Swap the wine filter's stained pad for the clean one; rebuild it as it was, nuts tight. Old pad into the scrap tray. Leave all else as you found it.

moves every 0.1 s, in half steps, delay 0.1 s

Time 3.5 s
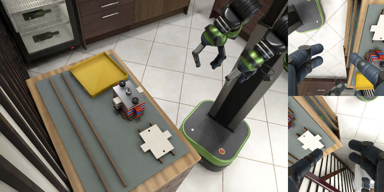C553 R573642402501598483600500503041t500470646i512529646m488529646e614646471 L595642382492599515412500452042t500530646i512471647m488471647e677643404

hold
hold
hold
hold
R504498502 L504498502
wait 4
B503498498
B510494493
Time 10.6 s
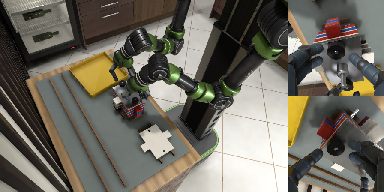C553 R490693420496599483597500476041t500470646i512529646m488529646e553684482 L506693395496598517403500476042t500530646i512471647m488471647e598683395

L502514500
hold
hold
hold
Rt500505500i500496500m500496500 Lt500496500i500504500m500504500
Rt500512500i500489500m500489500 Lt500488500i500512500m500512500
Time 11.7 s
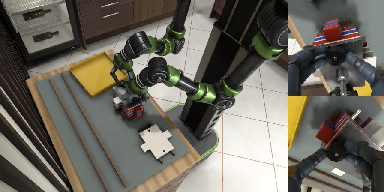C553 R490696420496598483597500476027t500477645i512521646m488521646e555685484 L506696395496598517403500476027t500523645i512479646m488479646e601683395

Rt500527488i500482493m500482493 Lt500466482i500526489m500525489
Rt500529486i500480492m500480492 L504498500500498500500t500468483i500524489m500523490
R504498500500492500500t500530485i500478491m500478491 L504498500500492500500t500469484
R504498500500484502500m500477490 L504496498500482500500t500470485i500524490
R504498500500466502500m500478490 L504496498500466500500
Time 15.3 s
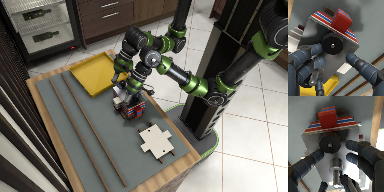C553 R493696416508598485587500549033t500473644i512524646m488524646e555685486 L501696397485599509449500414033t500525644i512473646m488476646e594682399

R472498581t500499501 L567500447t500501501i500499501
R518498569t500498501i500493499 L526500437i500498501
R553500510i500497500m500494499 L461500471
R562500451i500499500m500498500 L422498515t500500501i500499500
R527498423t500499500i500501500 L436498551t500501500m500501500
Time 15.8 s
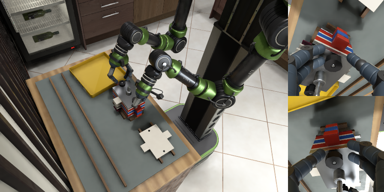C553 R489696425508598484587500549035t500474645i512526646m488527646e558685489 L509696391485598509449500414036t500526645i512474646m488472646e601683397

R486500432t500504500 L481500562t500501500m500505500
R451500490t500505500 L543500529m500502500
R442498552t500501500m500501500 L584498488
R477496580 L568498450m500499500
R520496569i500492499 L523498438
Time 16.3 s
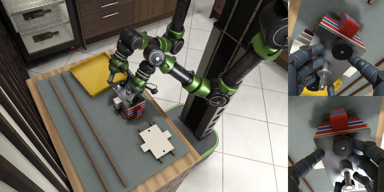C553 R487696417509598485587500549040t500473645i512534647m488527646e553685485 L506696398485598509449500414039t500530646i512473646m488474646e599683399

R553498510i500496500m500494499 L459498471
R562500451i500499500 L420498515t500499500
R527500423m500499500 L436500551m500501500
R486502432 L480500564m500505500
R451500492t500505500 L543500531m500502500
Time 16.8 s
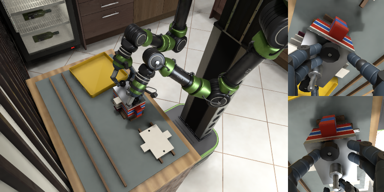C553 R493696419508598485587501548041t500468646i512526646m488527646e557685488 L502695394485599509448500414040t500527645i512469647m488472646e595682398

R442498552t500501500 L584498488
R477496580 L566498449
R518496569i500492499 L524498436
R553498510i500497500m500494499 L459498471
R562500451 L420498513t500499500
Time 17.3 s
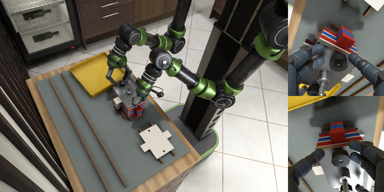C553 R487696424508598484587500549039t500472645i512528647m488529647e556685487 L510695393485598509449500414038t500529645i512473646m488474646e602684398

R527500423m500499500 L435500553m500501500
R486502432 L480500564m500505499
R451500492t500505499 L543500531m500502500
R442496552t500502500 L584498488
R477496580 L568496450
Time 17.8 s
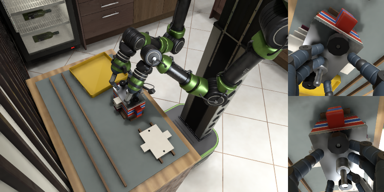C553 R490696415509598485587500549039t500472645i512530647m488527646e554685485 L503696398485599509449500414037t500528645i512473646m488474646e595682399

R518496569i500493498 L524498436
R553500510i500497499m500494499 L459498471
R562500451t500499500i500499500m500498500 L420500513
R527500423 L435500553m500501500
R488500430t500504499 L476500566m500505499
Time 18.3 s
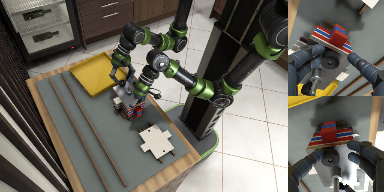C553 R491695423508598484588501548041t500468646i512526646m488527647e558685489 L506695392485598509449500414040t500528646i512473646m488469647e598683398

R463500471t500505499 L523498543
R460496513t500502500 L549498512
R484496534 L538496484m500497501
R504498537i500492499 L516498470
R513500526i500491498 L503500474m500499500
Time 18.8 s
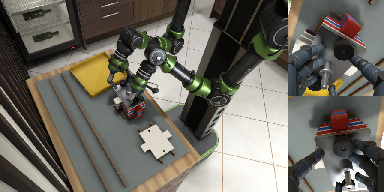C553 R488696417509598485587500548040t500472645i512533648m488527647e553685484 L506695398485598509449500414041t500532646i512473646m488474646e598683399

R512500516 Lt500496499
Ri500499500 Lt500499500
L500498496
Ri500502501
Ri500501500
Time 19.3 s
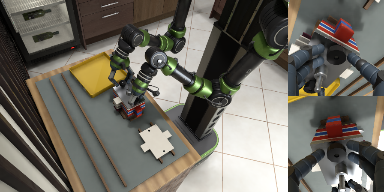C553 R489696420508598485587500549036t500472645i512526646m488527647e556685487 L506695395485598509449500414037t500528646i512473646m488473646e598683398

hold
hold
L502500500
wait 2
R515498506 L495500487
R529498509 L488500479
R539498493 L471498489
R536498470 L461498509
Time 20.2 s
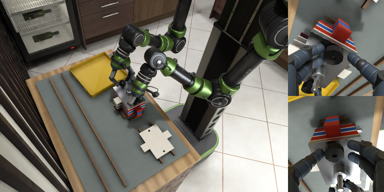C553 R491696421508598485587500549038t500472646i512527647m488527647e557685488 L505695393485598509449500414038t500528646i512473646m488473646e598683398

R507500455 L475498537
R471500458t500506499 L506500551i500508499
R441498503 L555500527i500509499
R435498555t500501500 L586500486i500503500
R475498580 L567498447i500499500
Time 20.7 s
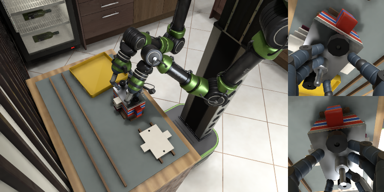C553 R490696415509598485587500549038t500472645i512529647m488527647e554685484 L503696398485599509449500414037t500528646i512474646m488473646e596682399

R518498569i500493499 L524498436i500498500
R553498510m500494499 L459498469t500497499
R562498451i500499500 L420498515
R527500423 L437500553
R488502432t500504499 L480500564m500506499
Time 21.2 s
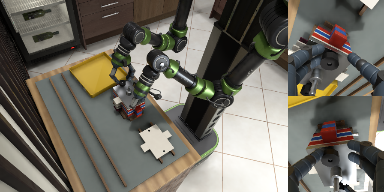C553 R491695423508598484588501548041t500468646i512527646m488527647e558685489 L506695392485598509449500414040t500528645i512473646m488468647e598683398

R451500492t500505499 L543500531i500505500
R442496552t500501500 L584498488m500501500
R477496580 L568496450
R518496567i500492499 L524498436
R553498510i500497500 L459498471
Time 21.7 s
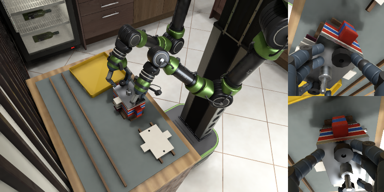C553 R486695421509598485587500549041t500472646i512530647m488532648e554685485 L510695395485598509449500414040t500531646i512473647m488473646e602683398

R562500451i500499500 L420500513t500499500
R527500423 L435500553
R488502432 L480500564
R451500492t500505499 L543498531i500505499
R442498552t500502500 L584498488
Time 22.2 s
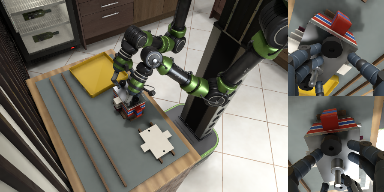C553 R492695416508598485587500549038t500471646i512527647m488527647e555685486 L501695397485599509449500414039t500528645i512471647m488472647e594682399

R477496580t500501500 L568498450
R518498569t500499500i500493499 L523500438
R553498510t500499500 L459498471
R562500451i500499500 L420498513
R527500423 L436498551
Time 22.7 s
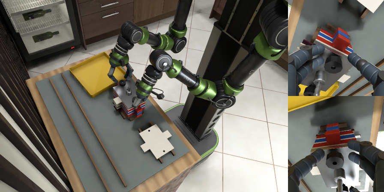C553 R489695425508598484587500549038t500472646i512527647m488527647e557685488 L509695391485598509449500414038t500528645i512473646m488472647e601683397

R486500432t500505499 L480500564m500505499
R451500492t500506499 L543500531m500502500
R442496552t500502500 L584498488
R477496580i500497499 L566496449
R518498571i500493499 L526498435
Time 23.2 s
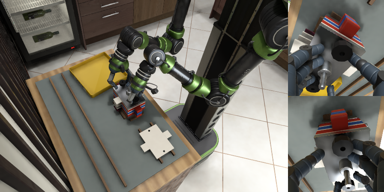C553 R488695417509598485587500549040t500473645i512533648m488527647e553685484 L506695397485598509449500414040t500531646i512473646m488473647e599683399

R543500529 L479498459
R544500489i500499500 L455500491
R518498466 L465500520
R496500465 L484500530m500506499
R491500475t500504499 L501500526m500508499
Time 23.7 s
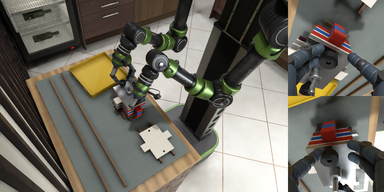C553 R491695424508598484588501548041t500468646i512526647m488527647e558685489 L506695391485598509448500414041t500528645i512473646m488467647e598683397

Rt500503499
L507498509m500501500
R500498500
Rt500499500 Lm500499500
hold
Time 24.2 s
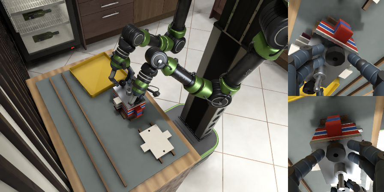C553 R490695420508598485587500549036t500473645i512526647m488527647e556685487 L506695395485598509449500414037t500528645i512473646m488474647e598683398

hold
hold
Rt500508500i500495500m500495500 Lt500495500i500508500m500505500
Rt500510500 Li500509500
Rt500505500i500495500m500495500 Lt500495500i500504500m500505500
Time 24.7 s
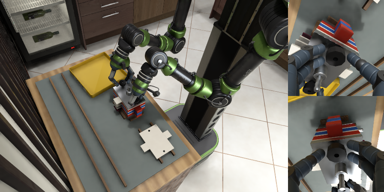C553 R489695420508598485587500549032t500475645i512525647m488525647e555685486 L506695395485598509449500414032t500526645i512477646m488475647e598683398

Rt500499500i500495500m500495500 Lt500495500i500504500m500505500
Rt500501500i500499500m500499500 Lt500501500i500499500m500505500
Rt500507498i500497499m500496499 Lt500496499i500504499m500502499
Rt500511497i500495498m500494498 Lt500491497i500508498m500505498
Ri500494498 Lt500488496i500510497m500506497
R504496500t500511496i500494498m500493497 L502496500t500492497i500507498m500504498
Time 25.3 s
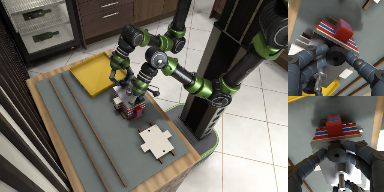C553 R489695420508598485587500549024t500479645i512520646m488521647e555685486 L506695395485598509449500414025t500523645i512480646m488480646e598683398

R504492500t500511496i500493498m500492497 L502492500t500491498i500508498m500505499
Li500509498m500506499
Rt500512495i500492497m500491497 Lt500491497i500509497
Lt500489496i500511496m500508497
Lt500488496i500512496m500509497
Rt500512496
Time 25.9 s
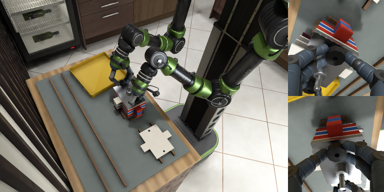C553 R489695420508598485587500549023t500479645i512519646m488520646e555685486 L506695395485599509449500414024t500521645i512480647m488481646e598683398

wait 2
Rt500506498i500496499m500496499 Lt500494498i500506498m500504499
R504494500t500501500i500500501m500501500 Lt500500499i500501500m500501500
R504496500t500499500i500502500m500502500 L502496500t500502500i500498500m500498500
R506498503t500498500i500503500m500503500 L502498498t500503500i500497500m500497500
R515500508t500497499i500504499m500504499 L495500487t500503500i500496500m500496500
R527502511t500497500i500504500m500504500 L486504480t500504500i500495500m500495500
R537500492t500498499 L469504490m500496500
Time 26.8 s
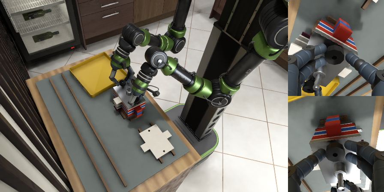C553 R490695421508598484587500549032t500474645i512523646m488524646e556685487 L506695394485598509449500414032t500525645i512475647m488476647e598683398

R536500470 L459502509i500499499m500498499
R507502455i500501500 L475502537
R471502458t500508498 L508500551i500508499
R441500505t500505499i500501500 L557502527i500508499
R437498555t500501500i500501500m500501500 L588500486i500503500m500500501
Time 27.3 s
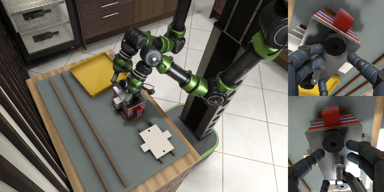C553 R491695415508598485587500549034t500473644i512525646m488526646e555685486 L502695398485598509449500414038t500528645i512472647m488473646e594682399

R475496580t500499501i500498500 L567498447
R518498567t500498501i500493499 L522500436i500499500
R555498509i500498500 L457498469
R562500449 L420500513
R527500423 L437498553
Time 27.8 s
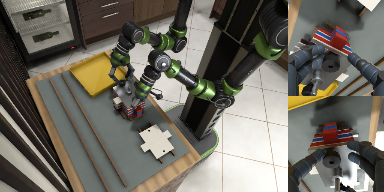C553 R490695424508598484587501548038t500471645i512526647m488527646e557685488 L507695391485598509449500414040t500528645i512473646m488469647e601683397

R488502430 L480500566m500505499
R463500473t500504500 L525498543i500506499
R460496513t500501500 L551498512i500503500
R484496536 L538498482i500501500
R504496535 L516498470
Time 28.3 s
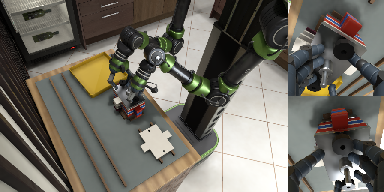C553 R488695416509598485587500549040t500472645i512533648m488527646e553685484 L505695399485598509449500414039t500530646i512473646m488473647e597682399

R515498524i500492498 L501502474
Ri500496499 L498500484t500496500
Ri500499500 L499498492t500499500
Ri500501500
hold
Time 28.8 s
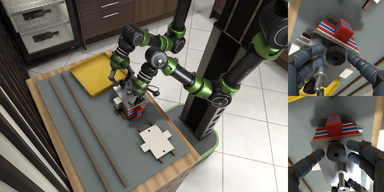C553 R490695420508598485587500549036t500472645i512526646m488527646e555685486 L506695395485598509449500414037t500527646i512473646m488474647e598683398

Ri500501500
Rt500504500i500496500m500496500 Lt500496500i500504500m500504500
Rt500505500m500490500 Lt500495500i500505500m500505500
Rt500505500m500496500 Lt500495500m500505500
Rt500505500i500496500m500495500 Lt500495500i500505500m500505500
Rt500499500i500496500m500501500 Lt500495500i500505500m500505500
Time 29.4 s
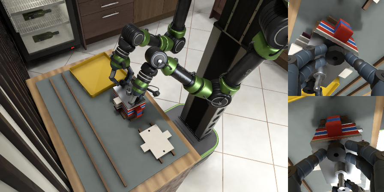C553 R490695420508598485587500549028t500477646i512523646m488521647e555685486 L506695394485598509449500414028t500523646i512478646m488478647e598683398

Rt500499500i500496500 Lt500499500i500501500m500501500
Rt500503499i500499500m500498499 Lt500495498i500503499m500504499
Rt500509498i500497499m500494499 Lt500490496i500507497m500507497
Rt500511497i500495498m500492498 Lt500487495i500510497m500510497
Rt500508498m500494499
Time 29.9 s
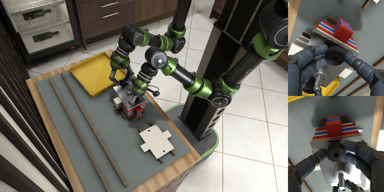C553 R490695420508598485587500549024t500478645i512519646m488521646e555685486 L506695394485598509449500414024t500521645i512479646m488480646e598683398

Rt500508497i500495498m500493498 Lt500488496i500511497m500510497
R502496500 L502496500
R502494500 L502492500
R502492500
hold
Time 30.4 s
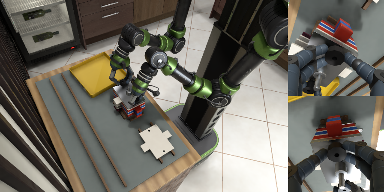C553 R490694420508598485587500549023t500479645i512519646m488520646e555685486 L506694394485598509449500414024t500520645i512479646m488480647e598683398

hold
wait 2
R502488500 L504488502
R502474500 L502474500
R502458500 L502456500
R494450497500502500500 L497448492
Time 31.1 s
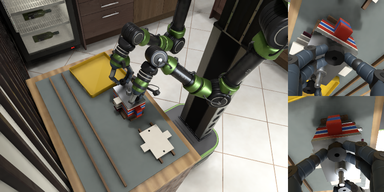C553 R490693420508598485587500549023t500479645i512519646m488520646e554685486 L506693395485598509449500414024t500520645i512479646m488480647e597683398

R465462488500504500500 L478460465
R428478475500506500500 L457480435
R395498466500510500500 L437500404
R376512457500510500500 L425512386
R370526457500512500500 L421526382
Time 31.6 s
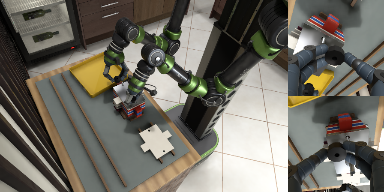C553 R481687417508598484589500546023t500479645i512519646m488520646e546683478 L501687387485598509449500414024t500520645i512479646m488480647e589680397

R376542457500512500500t500509498i500494498m500491497 L427540387
R401572468t500510497i500493498m500490497 L442570409
R432602478500506502500t500511496i500492497m500489496 L459600435
R463626488 L478626463
R485632494i500492498 L490634483
